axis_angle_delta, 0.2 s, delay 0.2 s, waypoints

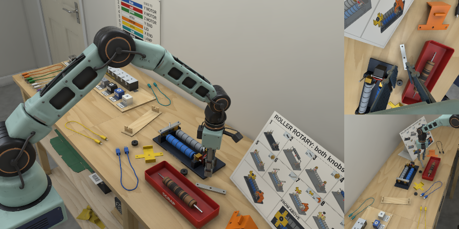R 586 -171 90, 0 0 -100, -81 -59 0, 30. Base. Camera -72 -739 888, 54 63 -56, 77 -64 2

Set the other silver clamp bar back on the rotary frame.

position: -0.4 -1.9 -3.0; rotation: -0.11 0.01 -0.99 4.5
base: 0.0 0.0 0.0
